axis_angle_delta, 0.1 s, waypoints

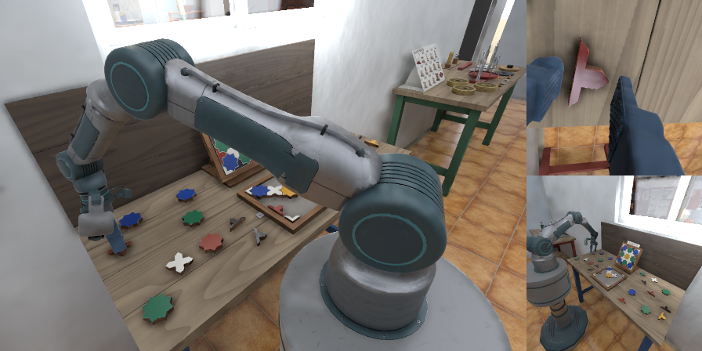R 485 446 42, -24 -5 -97, -95 -21 25, 46. Base. Camera -172 272 611, 78 -31 -55, -40 -92 -4

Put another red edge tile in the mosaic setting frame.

position: 0.0 0.0 -1.4; rotation: 0.29 -0.41 0.86 0.5
base: 0.0 0.1 0.0
